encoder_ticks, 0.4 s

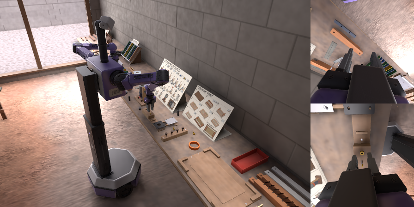R joints 113 47 36 133 59 62 -27, 332 -189 90, 0 0 -100, -100 -6 0, 30. L joints 59 114 116 121 -52 -97 -116, 330 501 252, 0 0 -100, -43 90 0, 52. Torso joints 813. Base. Camera -500 -1548 1131, 46 71 -52, 84 -55 -1
3332,2578,2455,3559,2716,2750,1746,30,2717,3344,3365,3421,1458,943,728,52,813,0,0,2048

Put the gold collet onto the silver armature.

3263,2549,2452,3516,2672,2713,1787,30,2717,3344,3366,3422,1458,943,728,52,813,0,0,2048
